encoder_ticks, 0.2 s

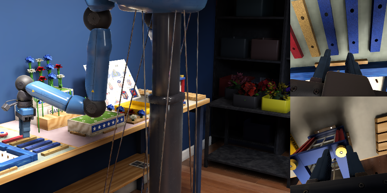R joints 63 53 55 0 -107 125, 365 -775 1054, 1 0 -100, -13 -99 0, 33. L joints 26 -3 115 0 -109 -135, 388 365 906, 5 3 -100, -94 33 -4, 33. Torso joints 743. Base. Camera -989 1433 1425, 55 -81 -21, -82 -57 0
2766,2650,2669,2052,830,3466,33,2342,2019,3355,2047,808,509,33,743,0,0,2048

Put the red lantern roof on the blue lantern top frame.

2739,2606,2776,2064,793,3377,33,2343,2020,3354,2047,808,508,33,742,0,0,2048
